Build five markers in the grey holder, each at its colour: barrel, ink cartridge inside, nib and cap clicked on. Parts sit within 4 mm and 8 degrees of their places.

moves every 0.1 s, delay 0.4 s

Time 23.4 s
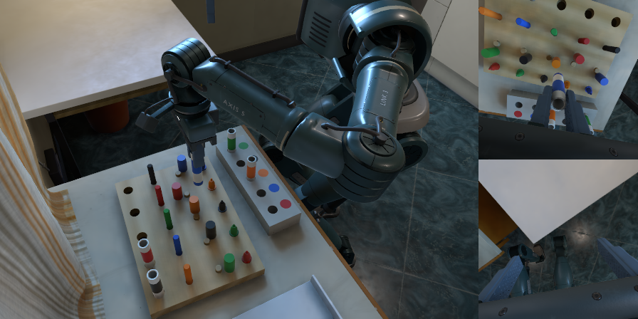C547 R478627512500600500492500600110e504583582 L483637382499600500458500591019e546596340

L531519505501500499500
L518517503
L509513502
L503507501
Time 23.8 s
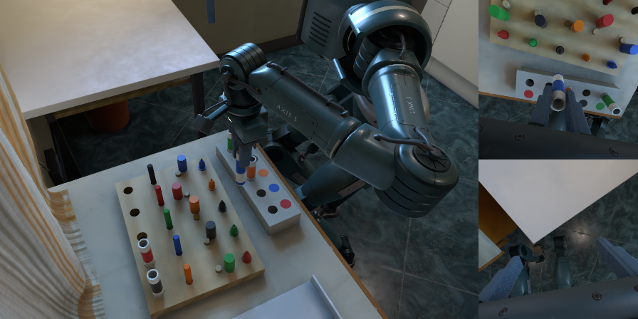C547 R478627512500600500492500600110e504583582 L504642385499600499458500591019e563598337

hold
hold
hold
L500504499
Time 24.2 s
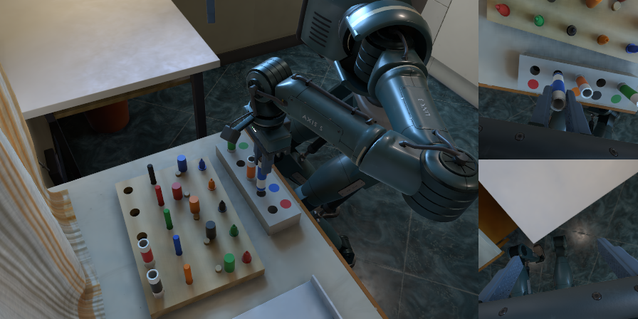C547 R478627512500600500492500600110e504583582 L511649386500600500457500590019e568599337

L500508499
L500510499
L500511500
L500515500
L500518500
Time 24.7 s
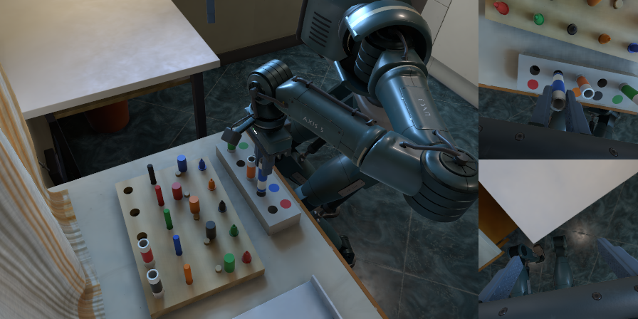C547 R478627512500600500492500600110e504583582 L511650386500600500458500591019e568599337

L500515500
L500510500
L500505500
hold
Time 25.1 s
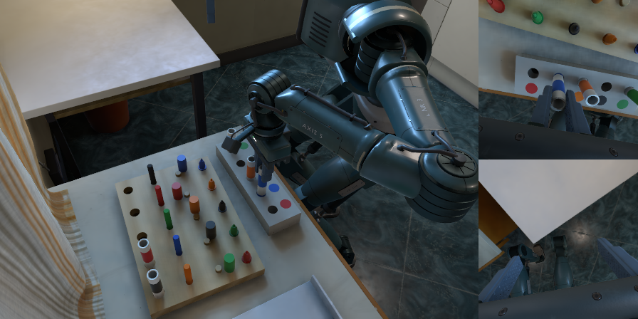C547 R478627512500600500492500600110e504583582 L511656386500600500457500591019e568600337

hold
L500500500500500500510
L500500500500500500509
hold
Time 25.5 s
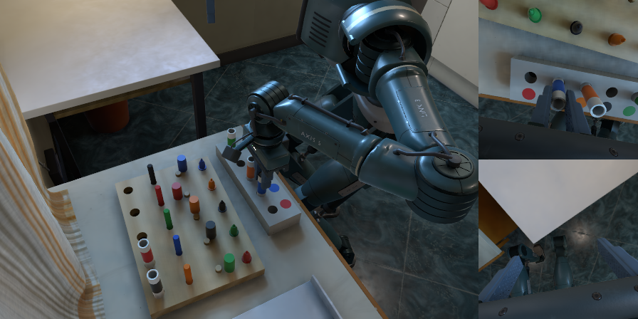C547 R478627512500600500492500600110e504583582 L511660386500600500457500590019e568600337

hold
hold
hold
hold
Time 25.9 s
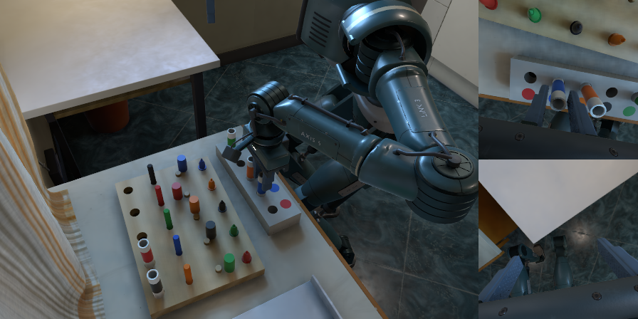C547 R478627512500600500492500600110e504583582 L511660386500600500457500590029e568600337

hold
L500492500
L500483500
L497476498
L492474495500500500504
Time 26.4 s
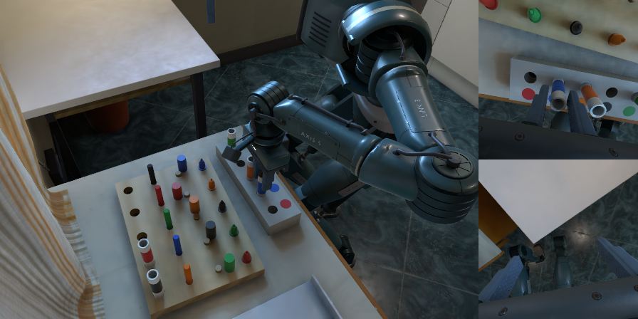C547 R478627512500600500492500600110e504583582 L511660386500600500457500590028e568600337

L479477486
L467483476
L459489470
L456494468e476496503
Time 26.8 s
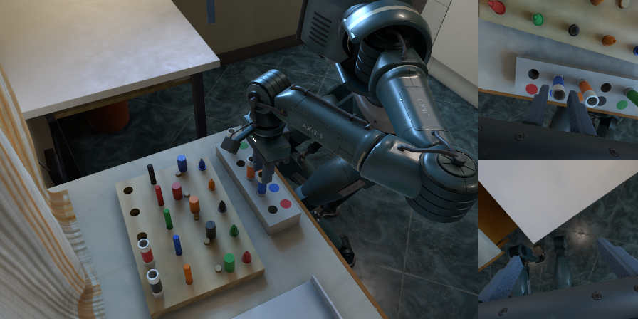C547 R478627512500600500492500600110e504583582 L509651385499600500457500591030e567599337

L454497467e474495503
Re501498500 L454499466e472496504
L454501466e470497506
L454501466
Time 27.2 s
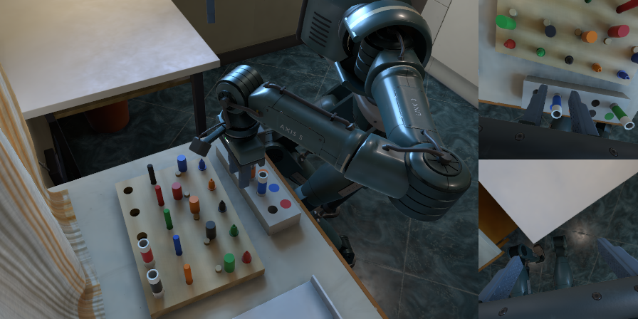C547 R478626512499600500492500600110e503582582 L494645374500600501457499591032e559599337

L455504467
L456507468
L460508471
L467509476
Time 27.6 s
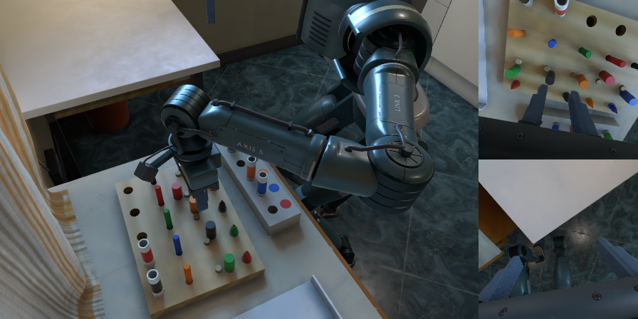C547 R478627512500600500492500600110e504582582 L474644360500600501458499591032e547597339

L478510483
L488509490
L496506495
L499502499
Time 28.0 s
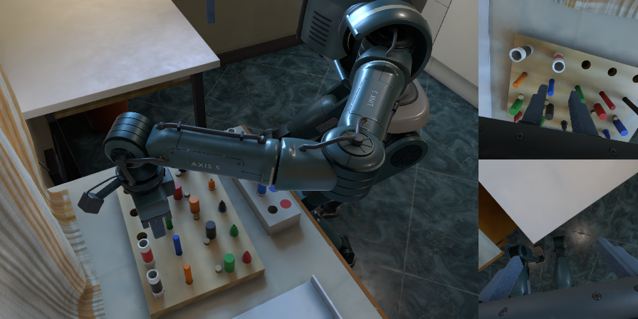C547 R478627512499600500492500600110e504582582 L458647348500600502457498591032e533598345

hold
hold
L499508500
L499516501
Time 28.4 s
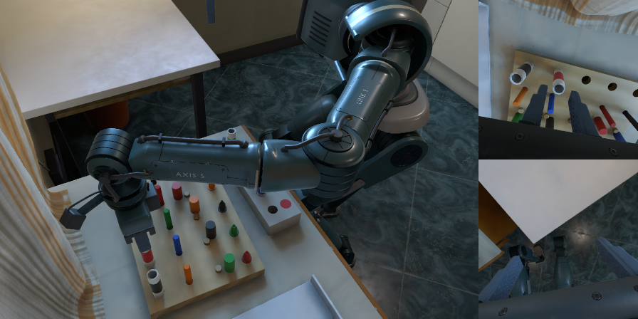C547 R478627512500600500492500600110e504582582 L455650345500600501458499591032e530598346

L500521501
L500519500
L500515500
L500510500
hold
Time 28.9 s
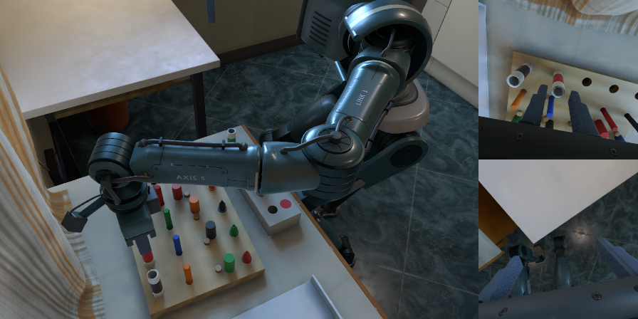C547 R478627512500600500492500600110e504582582 L454654346500600501457499590032e530600346

hold
L500500500500500500484
hold
hold
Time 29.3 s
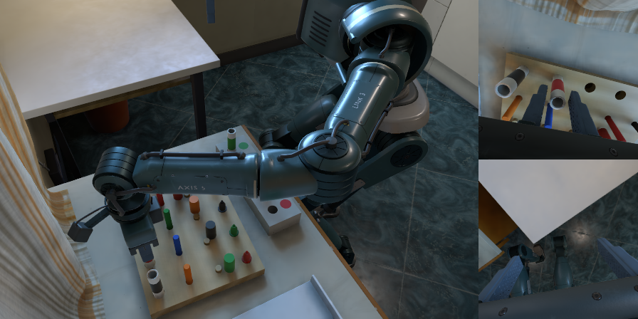C547 R478627512500600500492500600110e504582582 L454660346500600501457499590032e530602346

hold
hold
hold
L500492500
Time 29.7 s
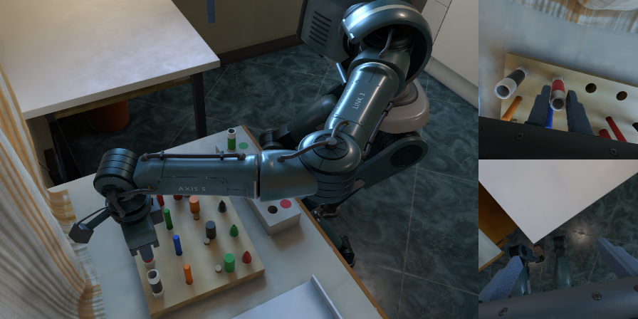C547 R478627512500600500492500600110e504582582 L454660346500600501457499590020e530602346

L500483500
Re500500500 L501469500e501487499
L503459502e502483499
L513456507
L524462512
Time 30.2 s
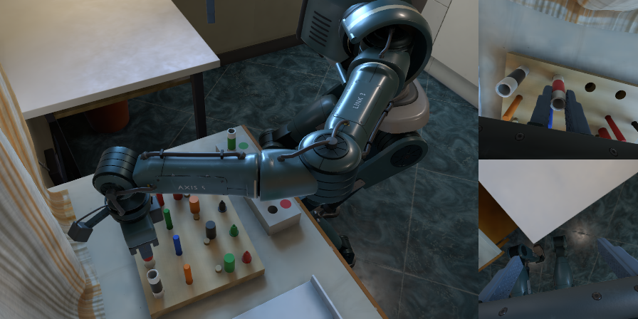C547 R478627512500600500492500600110e504582582 L455657346500600501457499590019e530601346

L536474516
L543488521
L547497523
L548500523
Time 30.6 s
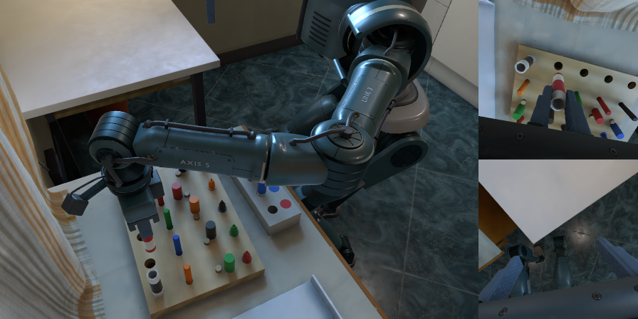C547 R478627512500600500492500600110e504582582 L460640348499600501458499591019e535595344

L548502523
L548503523
L548505524
L547508523
